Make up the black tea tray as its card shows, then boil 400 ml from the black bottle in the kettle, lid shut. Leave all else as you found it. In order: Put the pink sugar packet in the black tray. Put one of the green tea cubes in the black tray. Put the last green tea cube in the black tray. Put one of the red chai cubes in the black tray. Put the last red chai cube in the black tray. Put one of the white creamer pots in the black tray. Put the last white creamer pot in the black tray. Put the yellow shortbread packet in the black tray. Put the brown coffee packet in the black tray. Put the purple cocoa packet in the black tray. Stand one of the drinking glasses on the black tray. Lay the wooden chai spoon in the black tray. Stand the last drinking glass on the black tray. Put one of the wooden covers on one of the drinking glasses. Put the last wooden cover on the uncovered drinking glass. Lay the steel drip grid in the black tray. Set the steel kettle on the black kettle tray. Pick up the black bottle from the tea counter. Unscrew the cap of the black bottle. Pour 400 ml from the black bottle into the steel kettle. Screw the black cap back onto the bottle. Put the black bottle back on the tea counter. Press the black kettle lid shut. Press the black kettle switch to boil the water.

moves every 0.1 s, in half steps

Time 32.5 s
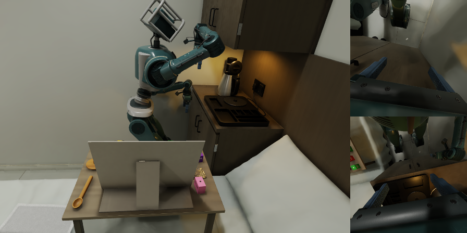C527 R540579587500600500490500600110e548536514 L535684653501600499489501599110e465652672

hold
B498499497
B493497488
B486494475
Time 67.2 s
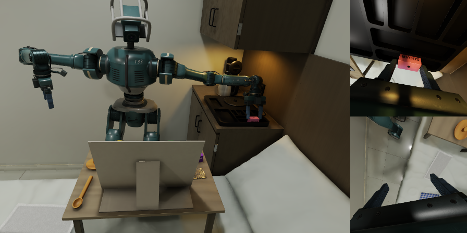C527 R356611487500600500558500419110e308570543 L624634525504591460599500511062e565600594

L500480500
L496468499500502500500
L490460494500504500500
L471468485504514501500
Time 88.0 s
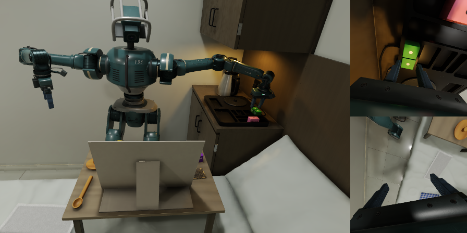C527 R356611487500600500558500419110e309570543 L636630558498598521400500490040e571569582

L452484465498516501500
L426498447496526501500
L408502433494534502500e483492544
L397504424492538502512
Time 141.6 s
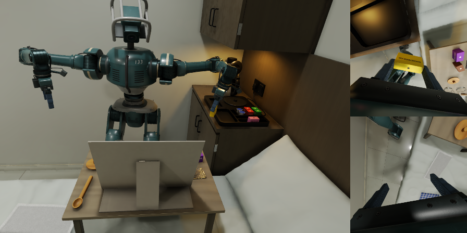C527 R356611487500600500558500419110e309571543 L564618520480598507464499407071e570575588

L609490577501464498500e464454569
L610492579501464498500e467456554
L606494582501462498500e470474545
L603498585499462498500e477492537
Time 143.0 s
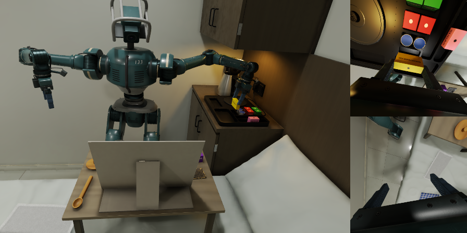C527 R356611487500600500558500419110e309571543 L601620550480598498510500400071e560568605

L500514500
L502528499500502500500
L502538499
L500540500
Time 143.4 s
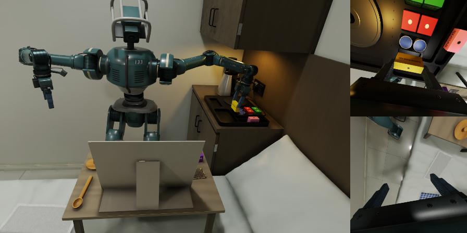C527 R356611487500600500558500419110e309571543 L602625550480598498509500400071e560569605

L498534501
L500530500
L500526500
L501520502e501512502
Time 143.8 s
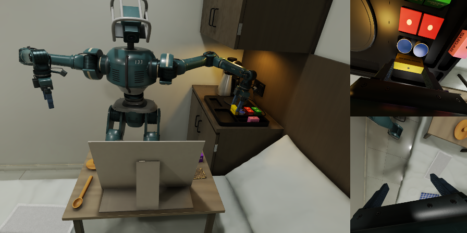C527 R356611487500600500558500419110e309571543 L601632550480598499509500400071e560570605

L501514502
L500508500
hold
hold
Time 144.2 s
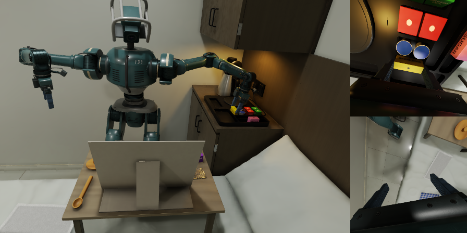C527 R356611487500600500558500419110e309571543 L602634550480598498509500400071e561571605

L500500500500500500506
hold
hold
hold
L500498500
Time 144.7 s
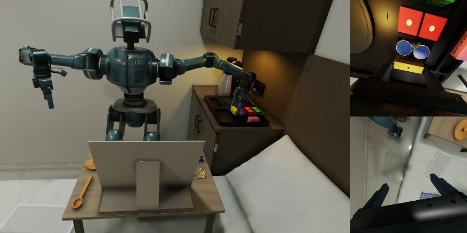C527 R356611487500600500558500419110e309571543 L602634550480598498509500400077e561571605

L500486500
L499470498
L494462493500506500500
L486464485500512500500
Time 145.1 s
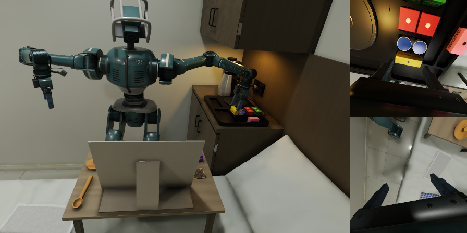C527 R356611487500600500558500419110e309571543 L601628549480598499506500400077e560570605

L469478467498528501500
L451492449498542499500e509504487
L436500430499556496500e517510477
L429502419499566496494
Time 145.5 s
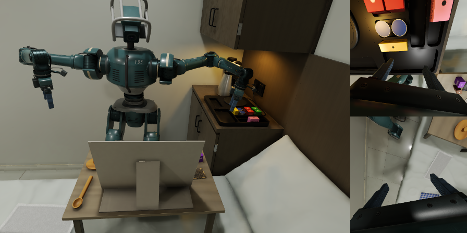C527 R356611487500600500558500419110e309570543 L590626538483598504473500404077e562570602

L424504415497572497500
L424506416497572497500
L426506416495570497500
L429508417496570499500e529518430
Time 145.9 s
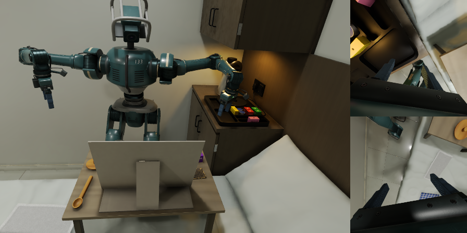C527 R356611487500600500558500419110e309570543 L574627520490599509429499430071e568571591

L431510419496568499500e527520429
L434512420496566499500e524520426
L443510434496556501500e517516431
L456508450496544501500
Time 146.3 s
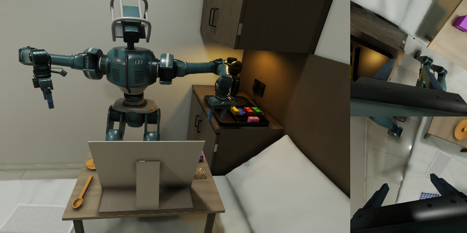C527 R356611486500600500558500419110e309571543 L561629505495599510405499468071e573575575

L467506461496534501500
L472506466496528501500
L464508456496536501500
L449512441496550499500
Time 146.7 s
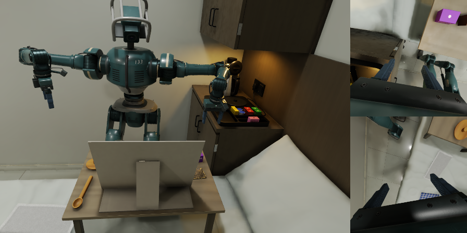C527 R356611487500600500558500419110e309571543 L554631496498600508400498494071e575577566

L437516426496560499500
L429520417494568502500
L421524411494570502500
L416526408494570502500
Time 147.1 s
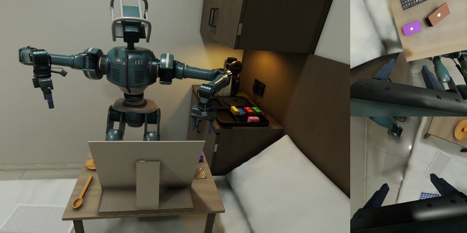C527 R356611487500600500558500419110e309571543 L538635478501600505409499542071e573582546

L411530405495570503500e462528386
L409534406495568503500e456522394
L415534413495562503500
L426534422497552503500
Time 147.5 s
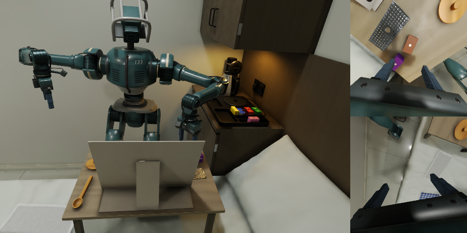C527 R356611487500600500558500419110e309571543 L522641461501600501434500575071e564588523

L449532447499536502500
L474528472499520502500
L494516491
L499506498
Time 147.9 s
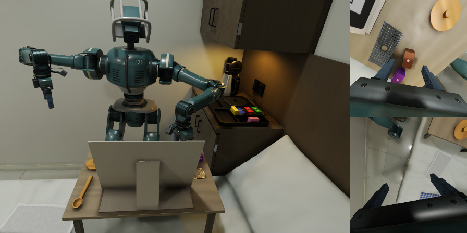C527 R356611487500600500558500419110e309571543 L515646454500600501449499586071e559591515

hold
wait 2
L500506500500500500478
L500512500
L500524500
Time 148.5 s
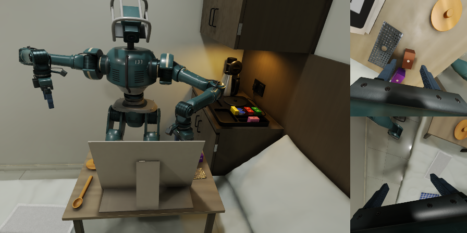C527 R356611487500600500558500419110e309571543 L515647454500600500449500586059e559591515

L502532499
L500538500
L500536500
L500528500
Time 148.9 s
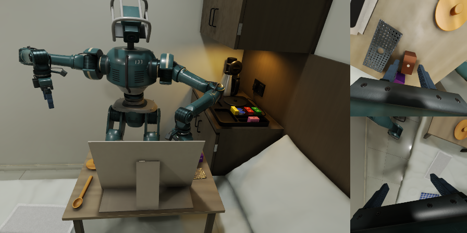C527 R356611487500600500558500419110e309571543 L515655453500600500449499586049e558594515

L502518501
L500508500
hold
hold
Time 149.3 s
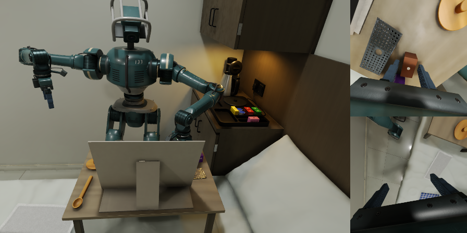C527 R356611487500600500558500419110e309571543 L515657453500600500449499586049e558595515

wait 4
L500500500499500498480
hold
hold
hold
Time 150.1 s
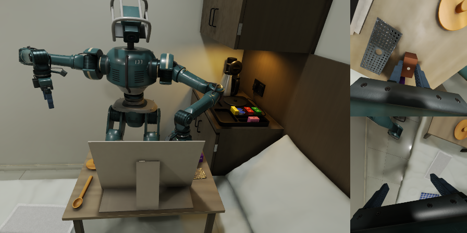C527 R356611487500600500558500419110e309571543 L515657453500600500449500586030e558594515

hold
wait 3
L500484500
L502466501
L514440507501502502500
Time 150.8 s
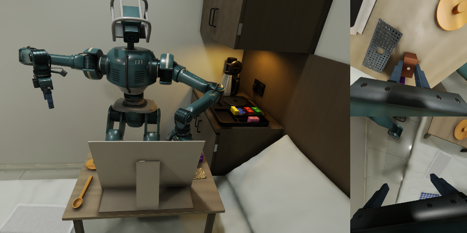C527 R356611487500600500558500419110e309571543 L515654454500600500449500586030e558593515

L529426517501504502500
L561428534500506500500
L588442551500508500500
L605450561500510500500
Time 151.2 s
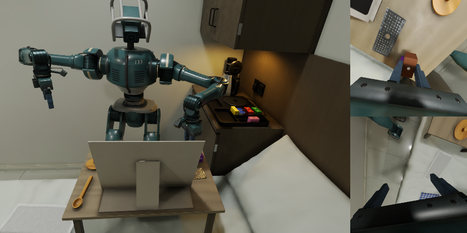C527 R356611487500600500558500419110e309571543 L527640460500600500453500588030e566587525

L614452565502512499500
L617456567502512501500
L617460569502512501500
L618464570500514500500
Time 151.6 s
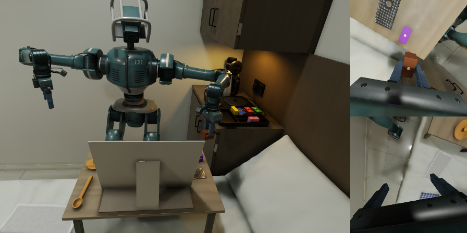C527 R356611487500600500558500419110e309571543 L551630475500600500461500592030e573582546

L617466569500514500500
L603472560502512499500
L585480550502510499500
L563486535502508499500
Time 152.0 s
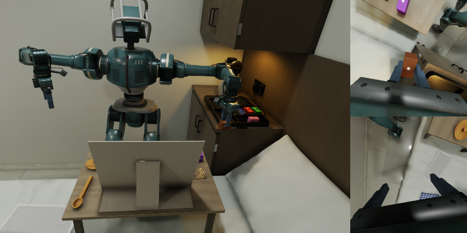C527 R356611487500600500558500419110e309571543 L572625487500600500469500595030e575577562

L548490527
L554490531500506500500
L571486543500508500500e499500535
L595482556500510500500
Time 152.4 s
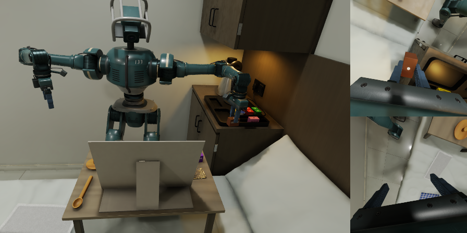C527 R356611486500600500558500419110e309571543 L583623493500600500473500596030e574576569

L612482566500512500500
L620486572502512499500
L622488571502512499500
L622492571500512500500
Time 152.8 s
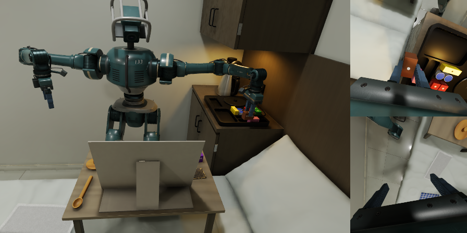C527 R356611487500600500558500419110e309570543 L606619507500600500481500598030e574575574

L620496570500512500500
L612500564499510498500
L599504555501510498500
L568512538
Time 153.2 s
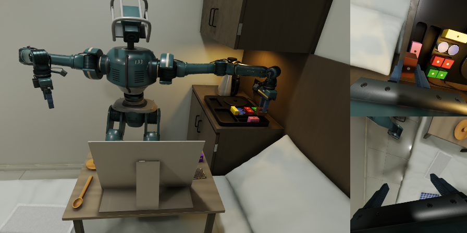C527 R356611487500600500558500419110e309570543 L633619523500600499489501599030e574575569

L537518521
L515512509501502498500
L504504501
hold
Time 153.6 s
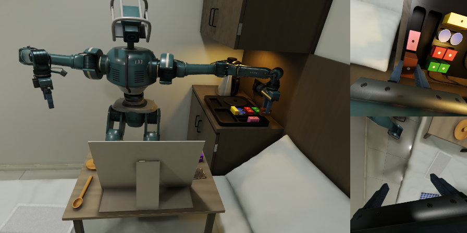C527 R356611487500600500558500419110e309570543 L638622526500600500491500600030e575576566

hold
hold
hold
L499508498
L500516500
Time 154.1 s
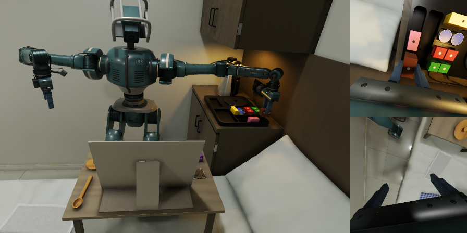C527 R356611487500600500558500419110e309570543 L638623526501600500491500600030e575576566

L500530500500498500500
L500540500
L501542502e503512503
L501536502e499510504
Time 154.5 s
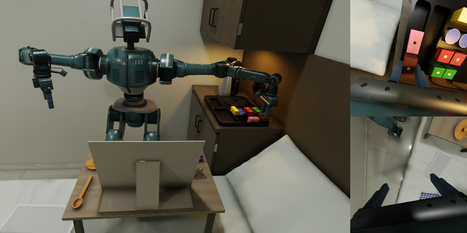C527 R356611487500600500558500419110e309571543 L638631526501600500490500599030e575577567

L500528500
L498524501
L498520501
L500516500
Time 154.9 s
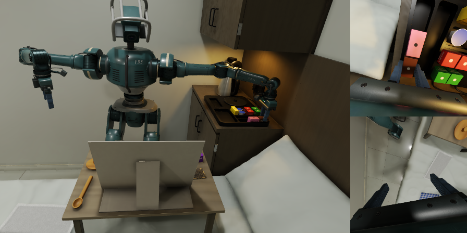C527 R356611487500600500558500419110e309570543 L637636526501600500490500599030e575577568

L502508499
L500504500
hold
L500500500
hold
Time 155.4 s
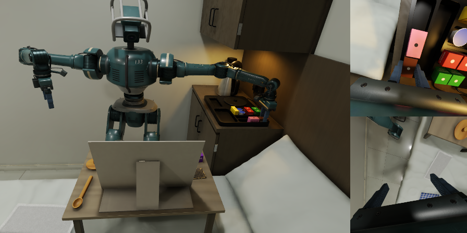C527 R356611487500600500558500419110e309570543 L638636526501600500490500599030e575577567

L500500500500500500508
hold
hold
hold
L500498500
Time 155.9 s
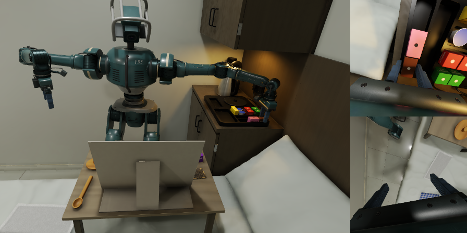C527 R356611487500600500558500419110e309570543 L638636526501600500490500599038e575577567

L500484500
L499468498
L492446494
L480434487
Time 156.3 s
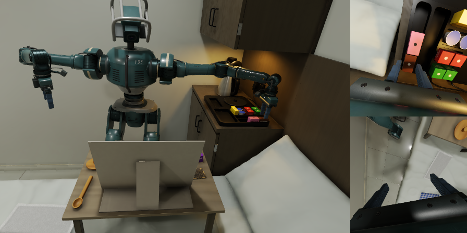C527 R356611487500600500558500419110e309570543 L637628525501600500490500600038e574577568

L455448470
L428472453500498500500
L403490437
L388500428499496502511e498504517
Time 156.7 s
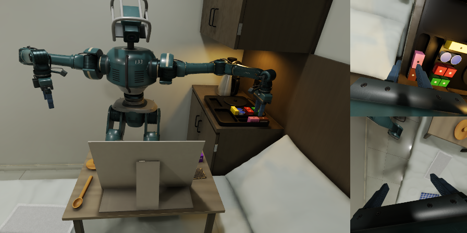C527 R356611487500600500558500419110e309570543 L620622515501600500489500599039e574575573

L383508423499496502500
L383512423
L386516427500496500500
L395518432
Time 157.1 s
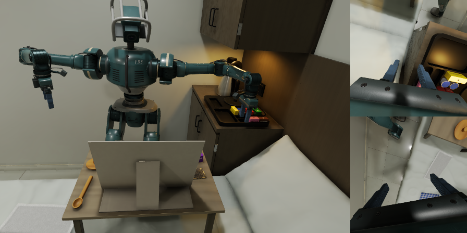C527 R356611487500600500558500419110e309570543 L596624499501600500486500599049e574576572

L418516447
L442512461499498502500
L453510469
L448512466
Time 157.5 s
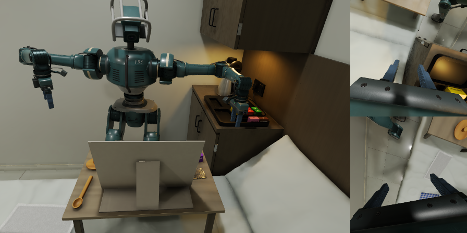C527 R356611487500600500558500419110e309570543 L584627491500600500485500599049e575577566

L428518453500498500500
L408524439
L393530431500498500500
L388536428
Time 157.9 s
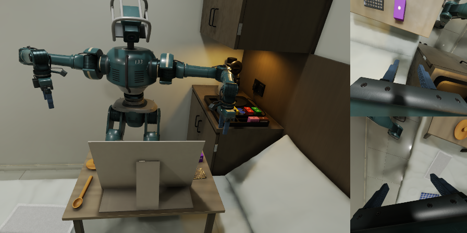C527 R356611487500600500558500419110e309570543 L564632478500600500483500599049e575579555

L386540427498498501500
L391542429498496501500
L398544436e472524410
L411544445e471518423
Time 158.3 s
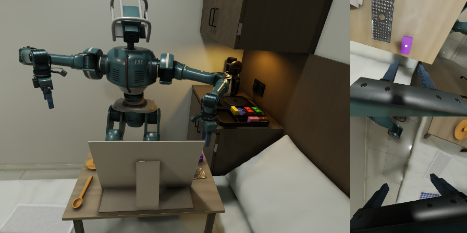C527 R356611487500600500558500419110e309570543 L542641464500600500481500598049e571585536

L440536462
L470528481
L490516492
hold
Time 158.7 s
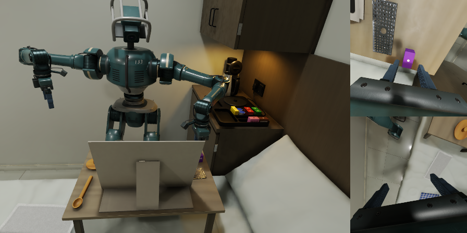C527 R356611487500600500558500419110e309570543 L535646460500600500481500598049e567587528

hold
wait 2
L500508500
L500514500
L502526499
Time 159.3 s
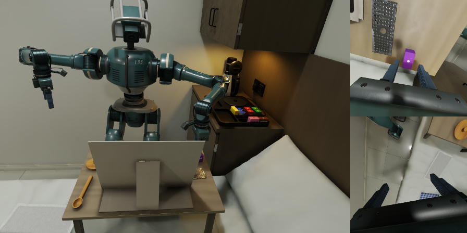C527 R356611487500600500558500419110e309570543 L535647460499600500481500598049e567588528

L502532499
L500538500
L500536500500500500490
L500528500
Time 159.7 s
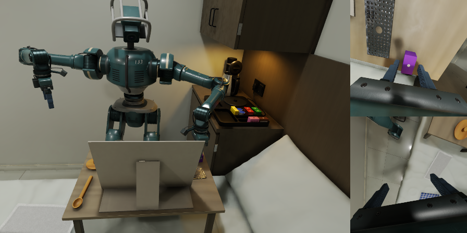C527 R356611487500600500558500419110e309570543 L536655459499600500481500598045e567590528

L500518500
L500510500
hold
hold
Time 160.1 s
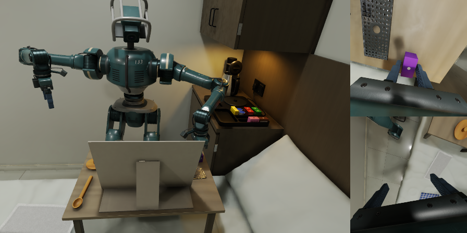C527 R356611487500600500558500419110e309570543 L536657459500600500481500598039e567591528

hold
L500500500500500500491
hold
hold
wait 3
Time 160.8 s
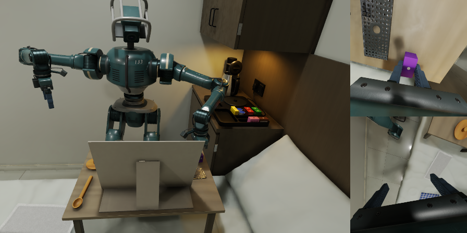C527 R356611487500600500558500419110e309570543 L536657459500600500481500598030e567591527

L500486500
L500470500
L507444504
L519426516
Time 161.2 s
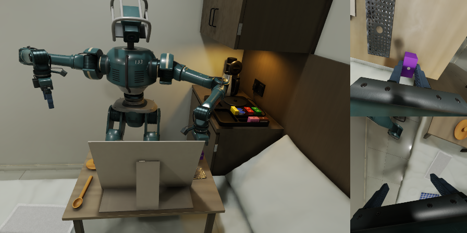C527 R356611487500600500558500419110e309570543 L536651460500600500481500598030e567589528

L540422535500502500500
L562430554
L580438568502502499500
L588442574502504499500
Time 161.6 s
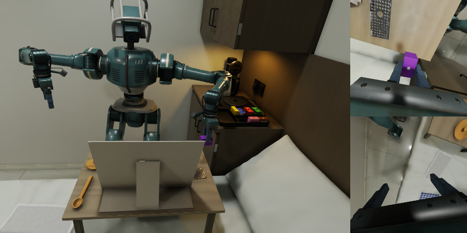C527 R356611487500600500558500419110e309570543 L548636470500600499483501598030e572583542

L591448578501504502500
L588454576
L580464568502502499500
L564472556502504499500
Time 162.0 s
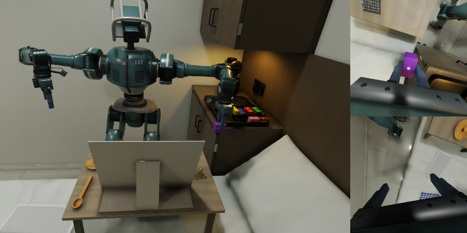C527 R356611487500600500558500419110e309570543 L566626486500600499485501599030e575578561

L546482540
L535488530
L538488534e498500533
L551484545500502500500e496500540
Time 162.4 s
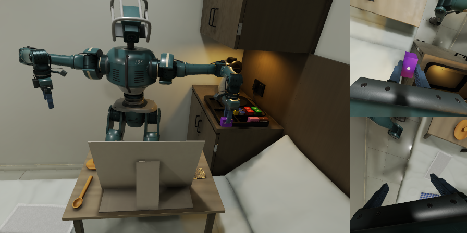C527 R356611487500600500558500419110e309570543 L575623494500600500486500599030e574576569

L572480560e493496552
L588480574500504500500e490494556
L596484582
L597490584502504499500
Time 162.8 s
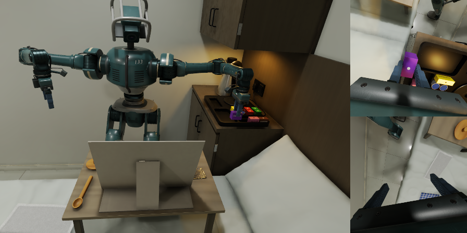C527 R356611487500600500558500419110e309571543 L592619508500600499489501599030e572575581

L588498576
L575506565500502500500
L551514545500502500500
L527516524
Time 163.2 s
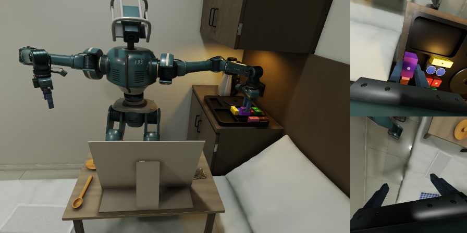C527 R356611487500600500558500419110e309570543 L608620522499600499490501600030e570574587

L510512508
L502504501
hold
hold
hold
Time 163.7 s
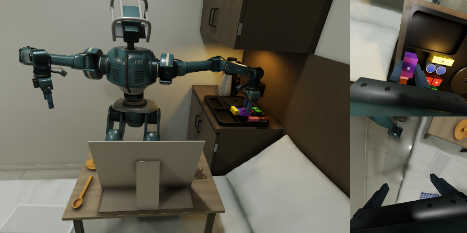C527 R356611487500600500558500419110e309570543 L609622523500600500491500600030e570574587

L500508500
L501516502
L501532504500498500500
L501542502e501512502
